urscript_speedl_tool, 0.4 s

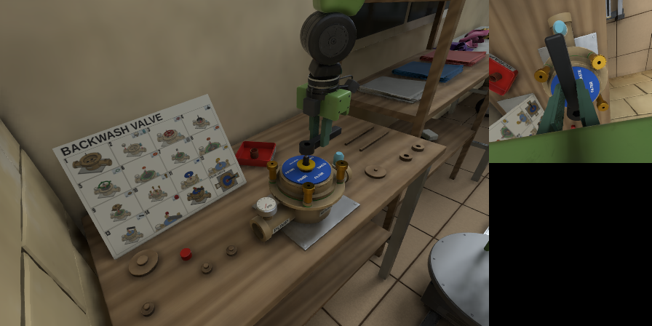R 148 344 545, 0 100 0, 61 0 -79, 21. Base. Camera 529, -6 57 82, 99 11 0

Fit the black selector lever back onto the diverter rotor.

speedl(in_tool([-0.001, -0.001, 0.016, 0.00, 0.00, 0.00]), a=5)
rq_move(226)
set_base([0.000, 0.000, 0.000])
